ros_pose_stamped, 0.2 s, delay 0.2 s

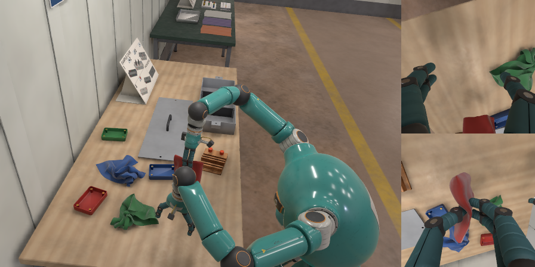R 544 -42 203, 7 13 -99, 18 97 14, 0, tips 0 -7 146, 12 9 147, -12 9 146. L 566 193 120, 10 -4 -99, 95 -30 11, 115, tips 0 67 146, 12 -65 147, -12 -66 147. Base. Camera 495 976 1087, 1 -81 -58, -99 -7 8
right_pose: {position: {x: 0.5435, y: -0.0418, z: 0.2028}, orientation: {x: 0.091, y: 0.993, z: 0.066, w: 0.028}}
right_gripper: {position: 0.0000}
right_thumb: {thumb_x: 0.0000, thumb_y: -0.0070, thumb_z: 0.1457}
right_index: {index_x: 0.0115, index_y: 0.0088, index_z: 0.1469}
right_middle: {middle_x: -0.0115, middle_y: 0.0092, middle_z: 0.1464}
left_pose: {position: {x: 0.5656, y: 0.1926, z: 0.1202}, orientation: {x: 0.807, y: 0.588, z: 0.030, w: 0.044}}
left_gripper: {position: 0.1153}
left_thumb: {thumb_x: 0.0000, thumb_y: 0.0670, thumb_z: 0.1457}
left_index: {index_x: 0.0115, index_y: -0.0651, index_z: 0.1469}
left_middle: {middle_x: -0.0115, middle_y: -0.0658, middle_z: 0.1469}
base: {forward: 0.0000, left: 0.0000, turn_left: 0.000}

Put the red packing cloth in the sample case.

right_pose: {position: {x: 0.5502, y: -0.0529, z: 0.2126}, orientation: {x: 0.196, y: 0.974, z: 0.104, w: 0.042}}
right_thumb: {thumb_x: 0.0000, thumb_y: 0.0220, thumb_z: 0.1272}
right_index: {index_x: 0.0115, index_y: -0.0140, index_z: 0.1351}
right_middle: {middle_x: -0.0115, middle_y: -0.0139, middle_z: 0.1349}
left_pose: {position: {x: 0.5782, y: 0.1894, z: 0.1234}, orientation: {x: 0.800, y: 0.599, z: 0.019, w: 0.030}}
left_gripper: {position: 0.1155}
left_thumb: {thumb_x: 0.0000, thumb_y: 0.0671, thumb_z: 0.1458}
left_index: {index_x: 0.0115, index_y: -0.0651, index_z: 0.1468}
left_middle: {middle_x: -0.0115, middle_y: -0.0654, middle_z: 0.1468}
base: {forward: 0.0000, left: -0.0001, turn_left: 0.000}
